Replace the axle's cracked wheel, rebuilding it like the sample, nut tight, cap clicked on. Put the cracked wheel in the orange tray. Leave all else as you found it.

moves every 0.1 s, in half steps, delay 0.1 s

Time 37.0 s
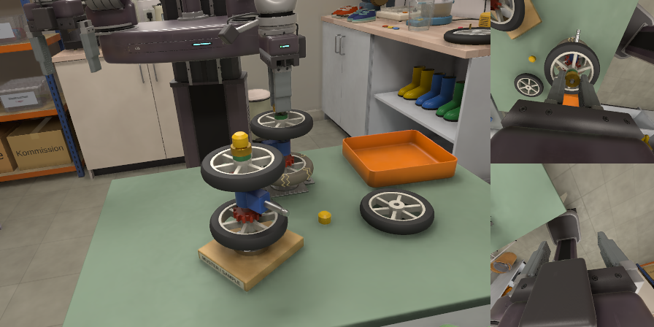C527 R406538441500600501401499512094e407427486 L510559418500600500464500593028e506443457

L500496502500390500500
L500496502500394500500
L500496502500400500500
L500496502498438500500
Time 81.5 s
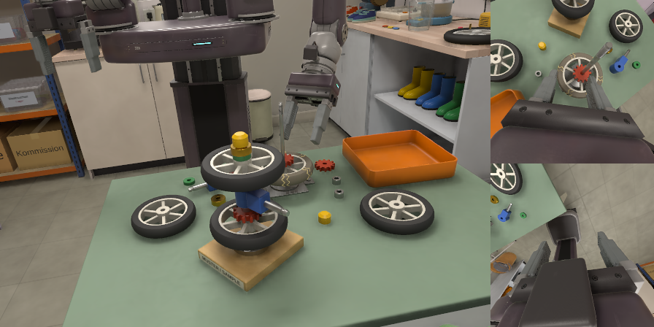C527 R406538442499600501401499512094e407427486 L514577420469576444412500548056e528464457

L469522477500474500500
L484522486500486500500
L497520495
L502514500
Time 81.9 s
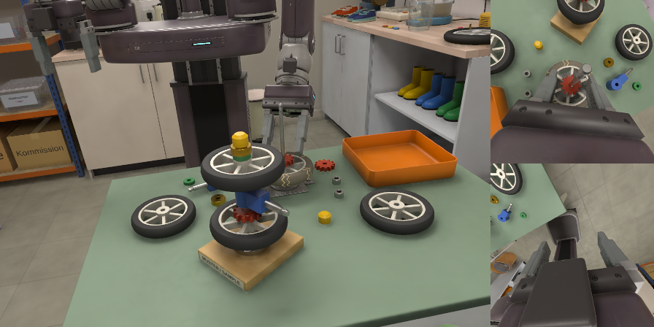C527 R406538441499600501401499512094e407427486 L509582416478577440406500534056e521469453

L500510502
L500504502
hold
hold
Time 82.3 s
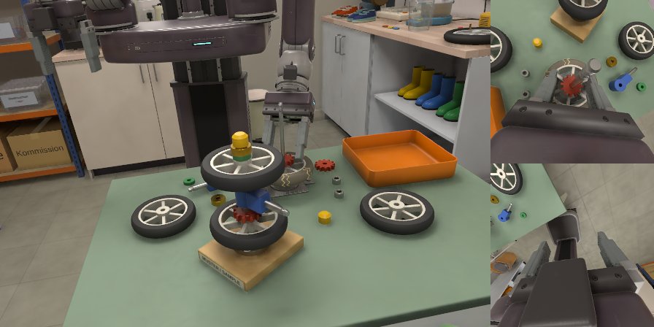C527 R406538441499600501401499512094e407427486 L509584416478577440406500534056e522470452

hold
L500498502500500500460
L500498502500500500460
L500498500498500500467
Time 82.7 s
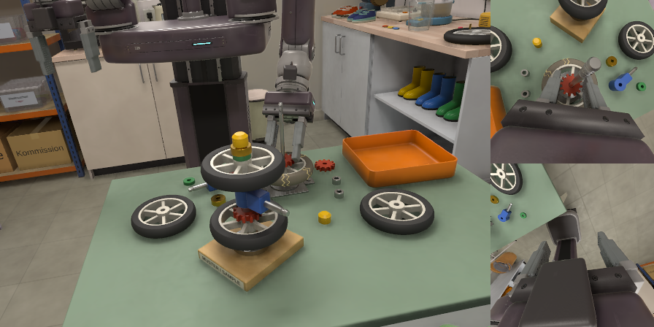C527 R406538441500600501401499512094e407427486 L509584416478577440406500535043e521470452

hold
L500488502
L500472502
L500452502
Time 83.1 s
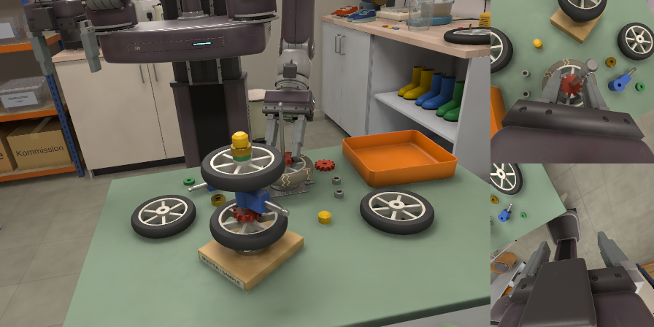C527 R406538441499600501401499512094e407427486 L509580416478577440406500534043e521468453

L500428502
L500412502
L500408502
L500410502
